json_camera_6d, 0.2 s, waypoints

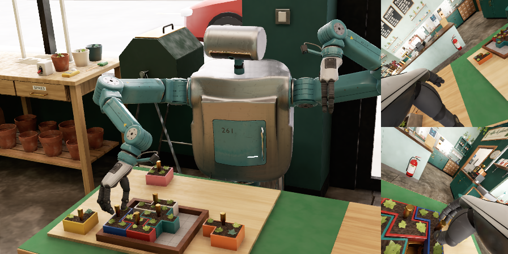R -224 245 1545, 6 98 21, -79 17 -59, 28, tips 15 25 124, 24 68 125, 6 68 125. L 417 -74 1563, 5 93 35, 20 -36 91, 96, tips 15 12 123, 21 -106 124, 4 -106 125. Base. Camera 861, -6 -93 -36
{"right": {"position": [-0.224, 0.245, 1.545], "rotation": [0.615, 0.130, -0.777, -0.786, 0.170, -0.594], "gripper": 0.028, "thumb": [0.015, 0.025, 0.124], "index": [0.024, 0.068, 0.125], "middle": [0.006, 0.068, 0.125]}, "left": {"position": [0.417, -0.074, 1.563], "rotation": [-0.979, -0.023, 0.203, 0.198, -0.357, 0.913], "gripper": 0.096, "thumb": [0.015, 0.012, 0.123], "index": [0.021, -0.106, 0.124], "middle": [0.004, -0.106, 0.125]}, "base": [0.000, 0.000, 0.000]}

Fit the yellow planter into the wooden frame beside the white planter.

{"right": {"position": [-0.229, 0.217, 1.536], "rotation": [0.615, 0.130, -0.777, -0.786, 0.170, -0.594], "gripper": 0.029, "thumb": [0.015, 0.025, 0.124], "index": [0.024, 0.068, 0.125], "middle": [0.006, 0.069, 0.125]}, "left": {"position": [0.417, -0.074, 1.563], "rotation": [-0.977, -0.023, 0.212, 0.206, -0.364, 0.908], "gripper": 0.096, "thumb": [0.015, 0.012, 0.123], "index": [0.021, -0.106, 0.124], "middle": [0.004, -0.106, 0.125]}, "base": [0.000, 0.000, 0.000]}
